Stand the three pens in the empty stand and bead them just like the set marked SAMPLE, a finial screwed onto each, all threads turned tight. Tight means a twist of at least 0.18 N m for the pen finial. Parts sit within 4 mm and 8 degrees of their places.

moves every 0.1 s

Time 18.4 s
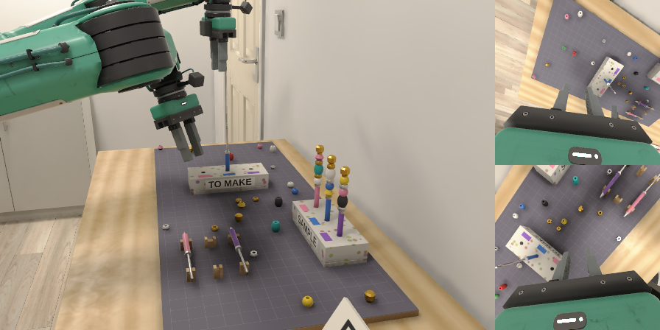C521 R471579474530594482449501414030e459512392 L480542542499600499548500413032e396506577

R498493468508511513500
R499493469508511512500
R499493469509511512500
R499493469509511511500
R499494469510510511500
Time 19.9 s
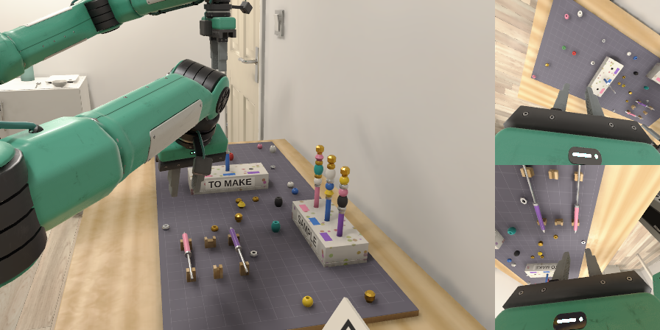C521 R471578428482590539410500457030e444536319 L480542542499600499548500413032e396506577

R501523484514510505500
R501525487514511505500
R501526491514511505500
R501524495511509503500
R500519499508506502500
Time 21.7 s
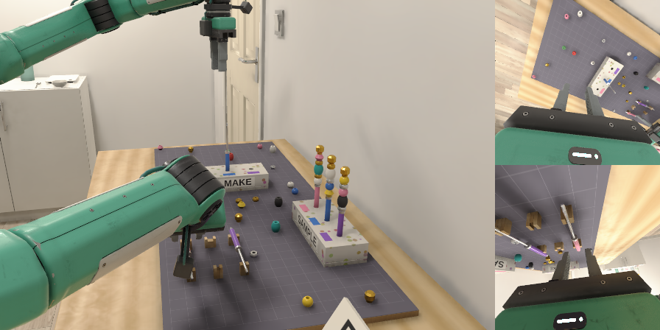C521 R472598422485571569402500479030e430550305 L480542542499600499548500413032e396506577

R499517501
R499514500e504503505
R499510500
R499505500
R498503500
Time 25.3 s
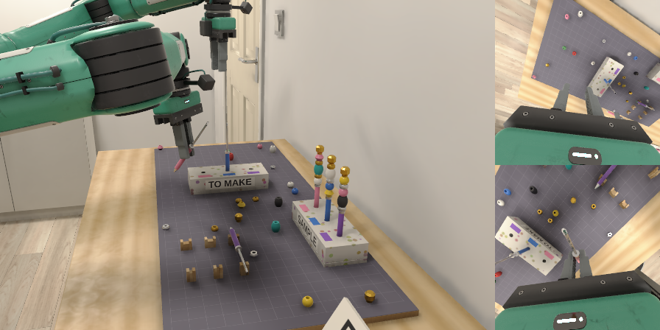C521 R468577473518598491457499410009e461516385 L480542542499600499548500413032e396507577

R512504532496487487500
R511503533497487487500
R511502533497487487500
R511502533497488486500
R511502532498488487500
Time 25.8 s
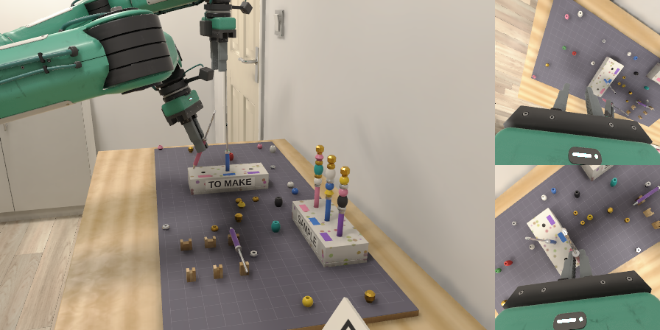C521 R475579491543590490480499402009e457514405 L480542542499600499548500413032e396506577

R508502526499490490500
R505501518500493493500
R502500509
R500499502
R500499499500500499500
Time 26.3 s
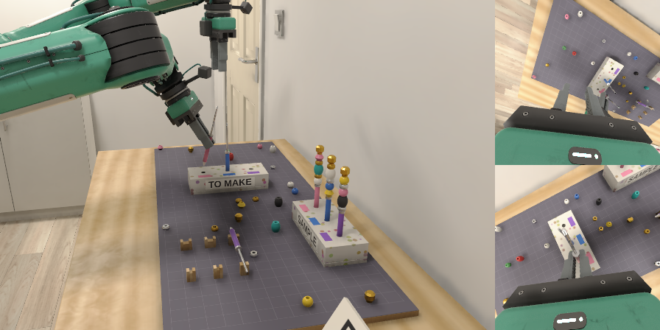C521 R478580500553585495490500400009e454514412 L480542542499600499548500413032e396506577

hold
hold
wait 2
R499499498
R499499497
hold
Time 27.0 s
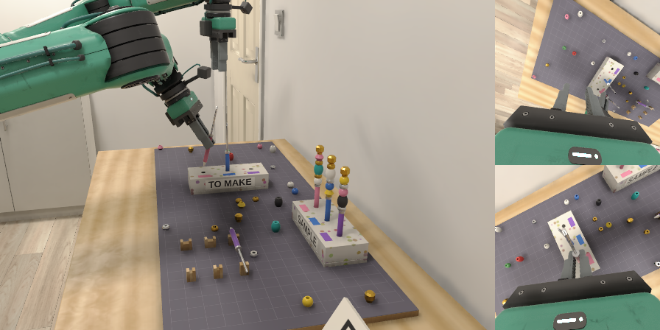C521 R478580500554584494490500400009e454514412 L480542542499600499548500413032e396506577

hold
hold
R499500499
R499503499
R498504499
R498504499
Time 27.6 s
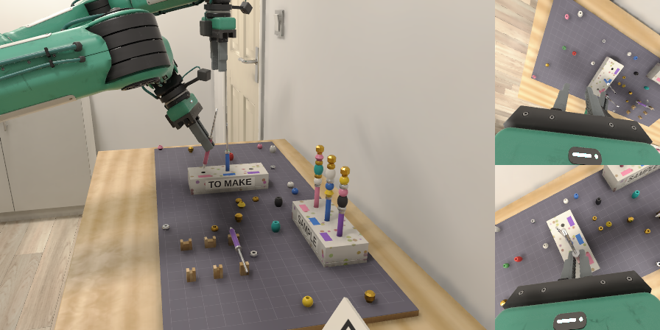C521 R478582500554584494490500400009e455514412 L480542542499600499548500413032e396506577

R498505499
R498505499
R498504499
R498504499
R497505499
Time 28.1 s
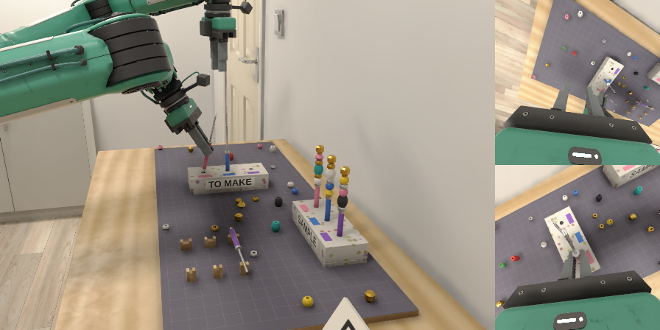C521 R477585500554584494490500400009e455516413 L480542542499600499548500413032e396506577

R497505499
R497504499
R498504499
R499503499
hold
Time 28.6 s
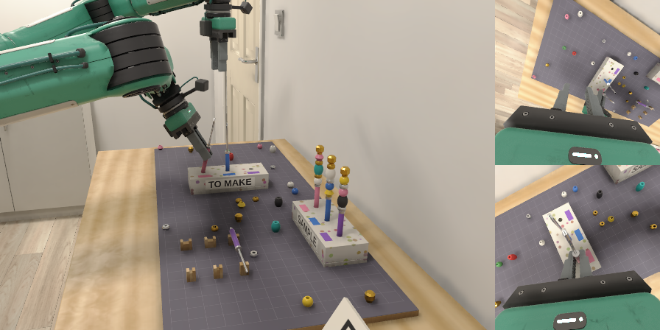C521 R476587500554584494490500400009e455517413 L480542542499600499548500413032e396506577

R500500498
R500500498500500498500
R500500499500500496500
R498500499499500494500
R497501499499500492500
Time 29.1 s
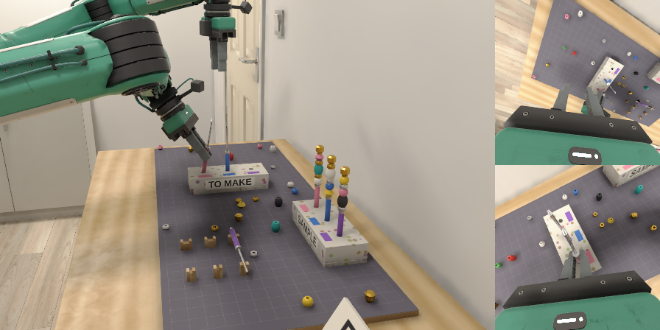C521 R476588500559580494490499400009e454517414 L480542542500600499548500413032e396506577

R497502499499500492500
R497502499500500493500
R497502499500500493500
R497502499500500494500
R497503499499500495500
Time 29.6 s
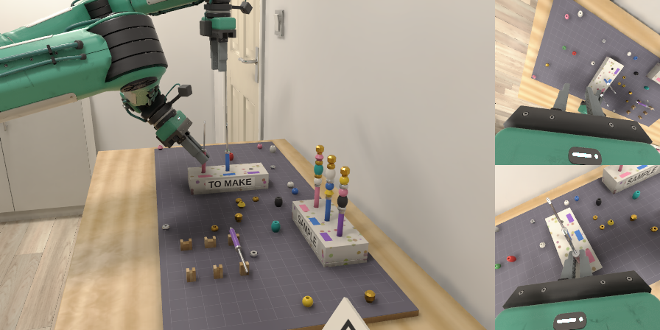C521 R475589500569572493490500400009e453516418 L480542542499600499548500413032e396506577

R497504499
R498504499500500498500
R499503499
hold
hold
hold
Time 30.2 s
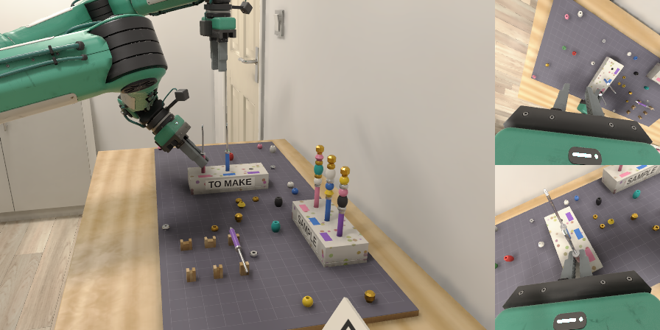C521 R474591500571570493490500400009e452517420 L480542542499600499548500413032e396506577

R499499499500500500521
hold
hold
hold
hold
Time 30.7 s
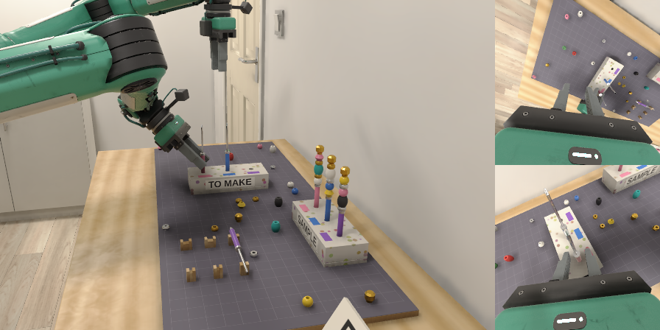C521 R474591500571570493490500400030e452517420 L480542542499600499548500413032e396506577

hold
R496498499500501500500
R488495499500502502500
R479491500501504505500
R472488499502508509500
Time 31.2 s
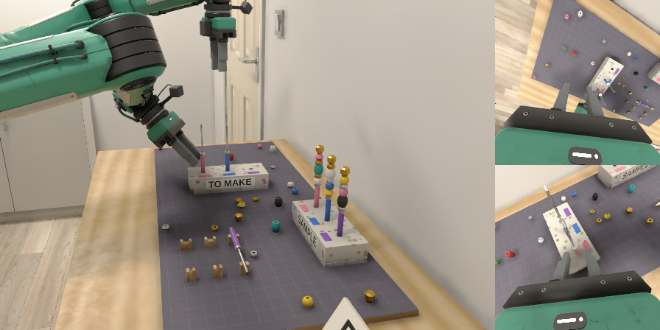C521 R468589500567574490486500401030e451516421 L480542542499600499548500413032e396506577

R470487495502511513500
R474486489503511514500
R482485482504511514500
R495488475504511514500
R505492471504512514500
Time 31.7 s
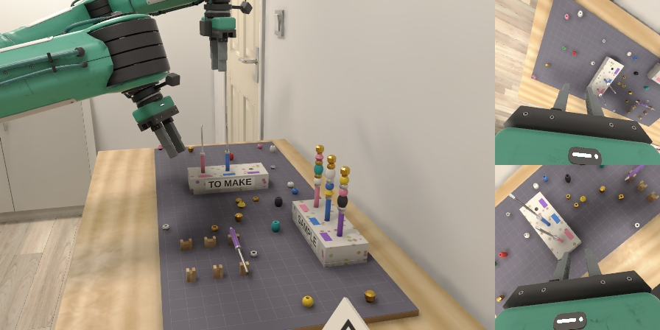C521 R460583492543589484466500406030e454516413 L480542542499600499548500413032e396506577

R510496470505512513500
R511500470506512513500
R512502471506512513500
R512503471507512513500
R512504472508511512500
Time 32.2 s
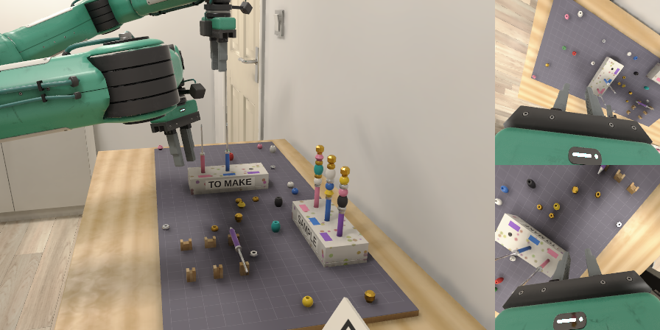C521 R466584477517598489446500416030e461522393 L480542542499600499548500413032e396506577

R511505472508511511500
R511505473508511511500
R512505473508511511500
R512505473509512511500
R512506473510512511500
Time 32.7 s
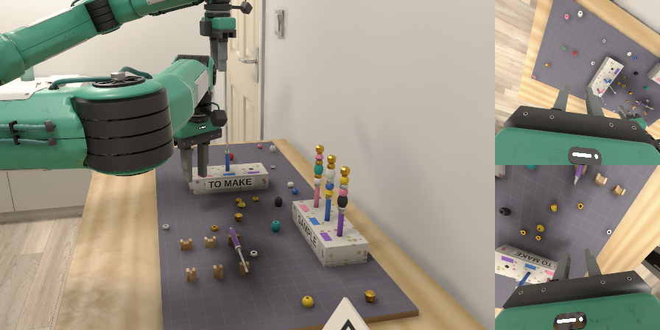C521 R472587463496600504429500429030e463531371 L480542542499600499548500413032e396507577

R512506473511512510500
R513506473511511509500
R513505474511511509500e491517460
R513505475511512508500e490516464
R513505475512512508500e488516464
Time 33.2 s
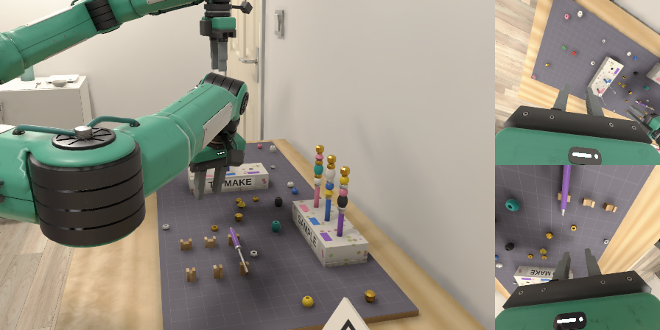C521 R480590449483595527416500446030e459540349 L480542542499600499548500413032e396506577

R513506474512511508500
R514505474512511506500
R514505475513511506500
R514504475513512506500
R515504475513512505500
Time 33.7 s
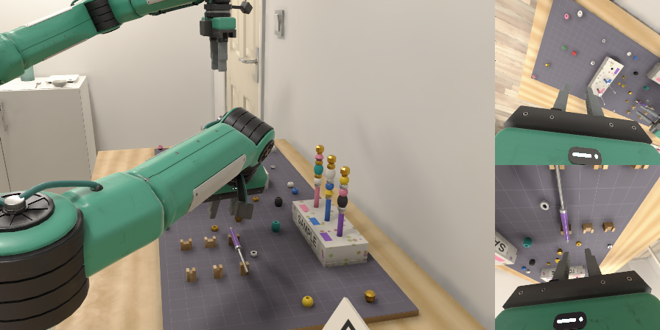C521 R488593436480583552406499466030e450549330 L480542542499600499548500413032e396506577

R515504475513511504500
R514504477512510503500
R511503481510508503500
R507502487506505502500
R503500494503502500500
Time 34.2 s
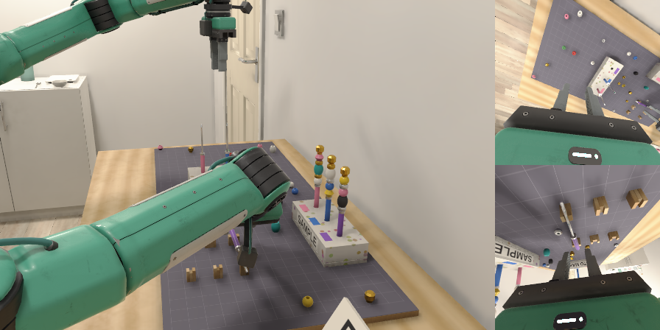C521 R494596426485572568402499479030e441556318 L480542542499600499548500413032e396506577

hold
hold
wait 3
R498500502
hold
hold
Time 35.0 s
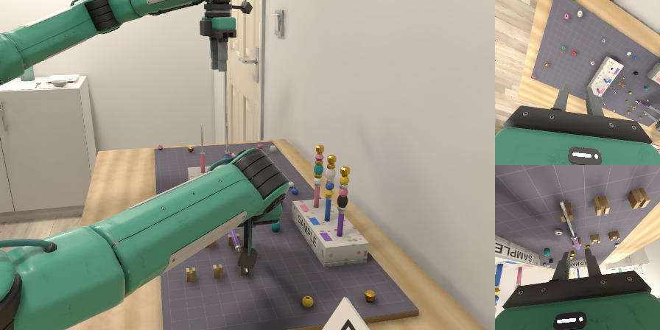C521 R494596426485571569402500479030e441556318 L480542542499600499548500413032e396506577

hold
R499507501
R499514501
R499517501
R499514500
